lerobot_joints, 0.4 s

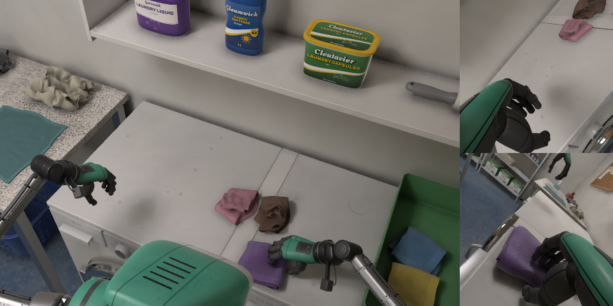R joints 103 81 -95 121 132 -49 -60, 430 -159 881, 4 29 -96, 14 95 29, 43, tips 15 18 124, 21 75 125, 4 76 125, -13 76 121, -28 78 109. L joints 98 98 -63 115 107 -73 -11, 450 376 1006, 1 0 -100, -87 50 -1, 38, tips 15 -20 125, 21 -73 125, 4 -73 125, -13 -73 122, -27 -75 110. Torso joints 160. Base. Camera -271 -184 2066, 67 17 -72, 25 -97 0
{"right_j1.pos": 102.9, "right_j2.pos": 80.8, "right_j3.pos": -94.7, "right_j4.pos": 120.8, "right_j5.pos": 131.8, "right_j6.pos": -49.4, "right_j7.pos": -60.3, "right_grip.pos": 45, "right_thumb_x.pos": 15.1, "right_thumb_y.pos": 18.0, "right_thumb_z.pos": 124.3, "right_index_x.pos": 21.1, "right_index_y.pos": 75.4, "right_index_z.pos": 125.2, "right_middle_x.pos": 4.1, "right_middle_y.pos": 76.1, "right_middle_z.pos": 125.0, "right_ring_x.pos": -12.7, "right_ring_y.pos": 76.2, "right_ring_z.pos": 121.4, "right_little_x.pos": -27.8, "right_little_y.pos": 78.0, "right_little_z.pos": 109.5, "left_j1.pos": 98.4, "left_j2.pos": 97.6, "left_j3.pos": -62.5, "left_j4.pos": 114.6, "left_j5.pos": 107.2, "left_j6.pos": -73.0, "left_j7.pos": -10.6, "left_grip.pos": 40, "left_thumb_x.pos": 14.9, "left_thumb_y.pos": -20.3, "left_thumb_z.pos": 124.7, "left_index_x.pos": 20.8, "left_index_y.pos": -73.2, "left_index_z.pos": 125.4, "left_middle_x.pos": 4.2, "left_middle_y.pos": -73.5, "left_middle_z.pos": 125.5, "left_ring_x.pos": -12.7, "left_ring_y.pos": -73.0, "left_ring_z.pos": 121.9, "left_little_x.pos": -27.3, "left_little_y.pos": -75.4, "left_little_z.pos": 109.6, "t1.pos": 160.4, "forward.pos": 0.0, "left.pos": 0.0, "turn_left.pos": 0.0}

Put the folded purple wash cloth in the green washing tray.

{"right_j1.pos": 102.0, "right_j2.pos": 80.7, "right_j3.pos": -95.0, "right_j4.pos": 120.9, "right_j5.pos": 131.5, "right_j6.pos": -48.6, "right_j7.pos": -60.9, "right_grip.pos": 44, "right_thumb_x.pos": 15.0, "right_thumb_y.pos": 18.1, "right_thumb_z.pos": 124.3, "right_index_x.pos": 20.9, "right_index_y.pos": 75.9, "right_index_z.pos": 125.3, "right_middle_x.pos": 4.1, "right_middle_y.pos": 76.2, "right_middle_z.pos": 125.0, "right_ring_x.pos": -12.7, "right_ring_y.pos": 76.4, "right_ring_z.pos": 121.4, "right_little_x.pos": -27.9, "right_little_y.pos": 77.3, "right_little_z.pos": 109.5, "left_j1.pos": 98.4, "left_j2.pos": 97.6, "left_j3.pos": -62.5, "left_j4.pos": 114.6, "left_j5.pos": 107.2, "left_j6.pos": -73.0, "left_j7.pos": -10.6, "left_grip.pos": 39, "left_thumb_x.pos": 15.0, "left_thumb_y.pos": -19.7, "left_thumb_z.pos": 124.5, "left_index_x.pos": 20.8, "left_index_y.pos": -73.2, "left_index_z.pos": 125.3, "left_middle_x.pos": 4.4, "left_middle_y.pos": -73.7, "left_middle_z.pos": 125.7, "left_ring_x.pos": -12.6, "left_ring_y.pos": -73.0, "left_ring_z.pos": 121.8, "left_little_x.pos": -27.3, "left_little_y.pos": -75.6, "left_little_z.pos": 109.6, "t1.pos": 160.4, "forward.pos": 0.0, "left.pos": 0.0, "turn_left.pos": 0.0}
